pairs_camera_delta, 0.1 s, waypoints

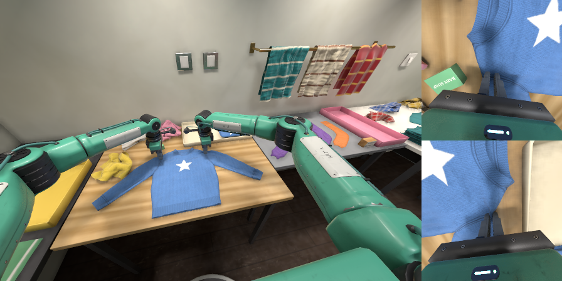R -32 60 799, 0 78 63, -20 -62 76, 7. L -270 85 757, 1 78 63, 21 61 -76, 10. Base. Head -12 38. Camera 1340, 0 -78 -62

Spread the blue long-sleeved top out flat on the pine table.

R: position x=+0 y=+1 z=+1 rotation rx=+0.1 ry=-0.2 rz=-0.6 grip=+1 | L: position x=+0 y=-8 z=-8 rotation rx=+0.2 ry=-0.2 rz=+0.3 grip=+38 | base forward=+0 left=+0 turn_left=+0.0
